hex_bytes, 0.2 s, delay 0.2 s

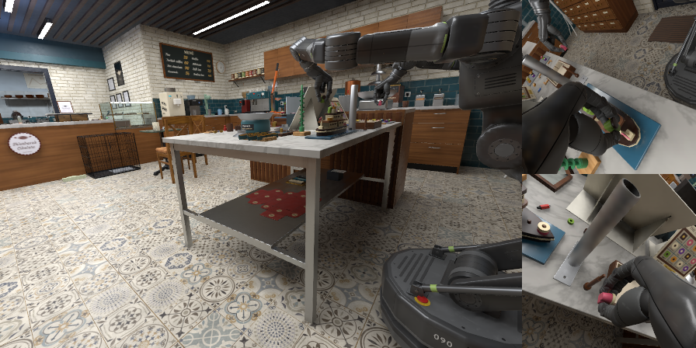R 667 -19 1304, 0 100 0, -67 0 74, 9, tips 15 35 124, 24 59 125, 6 59 125, -10 43 56, -22 42 51. L 274 -43 1034, -1 100 0, -94 -1 -35, 10, tips 15 -32 124, 25 -55 126, 6 -58 125, -10 -42 56, -22 -41 52. Base. Camera 934, -1 27 96, 100 4 0

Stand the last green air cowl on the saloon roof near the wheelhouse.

7F6801804800800800FFF8008008008008008008008008008008008008008008007FB7F77FF800800800FFF8077EB7F67FF80E7F98008008007F47F57F77F87E87E987A5898C5
